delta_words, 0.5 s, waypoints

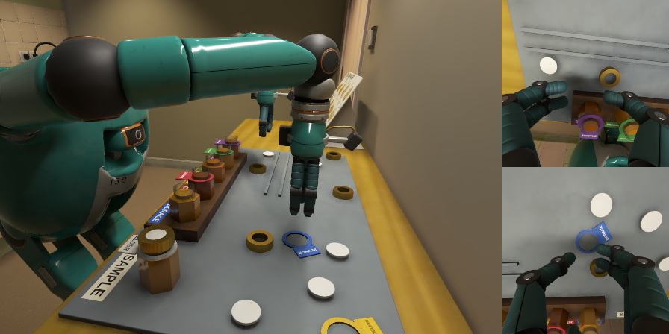R 95 244 473, 0 100 0, -16 0 -99, 29, tips 0 -23 145, 12 23 146, -12 22 146. L 44 225 864, -1 100 2, -13 2 -99, 45, tips 0 31 130, 12 -30 131, -12 -30 131. Base. Camera 330, 1 36 93, 100 -2 0

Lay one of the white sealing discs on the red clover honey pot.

R right 5 up 8 near 4 tipaway 0 open 14t500489500i500510500m500510500 L right 17 down 1 tipaway 0 open 1t500500500i500501500m500501500 B500500500
